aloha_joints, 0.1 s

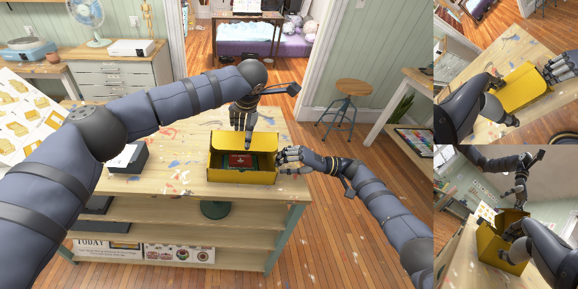R joints 39 35 -31 47 140 -81 -103, 596 -231 68, 21 79 -58, 14 57 81, 25, tips 15 27 124, 21 67 125, 5 67 125, -13 68 122, -28 69 109. L joints 91 -2 -84 63 66 -83 61, 607 -99 198, -20 2 -98, -98 8 21, 89, tips 15 3 125, 21 -101 126, 4 -102 125, -13 -103 122, -28 -99 105. Torso joints 714. Base. Head -1 42. Camera 132 -1 592, 74 -1 -67, -2 -100 0
[1.584, -0.042, -1.469, 1.093, 1.156, -1.450, 1.058, 0.93, 0.015, 0.003, 0.125, 0.021, -0.101, 0.126, 0.004, -0.102, 0.125, -0.013, -0.103, 0.122, -0.028, -0.099, 0.105, 0.687, 0.616, -0.545, 0.823, 2.441, -1.413, -1.789, 0.26, 0.015, 0.027, 0.124, 0.021, 0.067, 0.125, 0.005, 0.067, 0.125, -0.013, 0.068, 0.122, -0.028, 0.069, 0.109, 0.714, 0.000, 0.000, 0.000, -0.019, 0.732]

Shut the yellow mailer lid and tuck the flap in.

[1.577, -0.059, -1.460, 1.044, 1.178, -1.457, 1.023, 0.88, 0.015, 0.000, 0.126, 0.021, -0.099, 0.127, 0.004, -0.099, 0.125, -0.013, -0.103, 0.122, -0.028, -0.097, 0.106, 0.690, 0.610, -0.556, 0.805, 2.426, -1.414, -1.791, 0.11, 0.014, 0.027, 0.124, 0.021, 0.067, 0.125, 0.005, 0.051, 0.119, -0.013, 0.068, 0.122, -0.028, 0.070, 0.109, 0.714, 0.000, 0.000, 0.000, -0.018, 0.731]
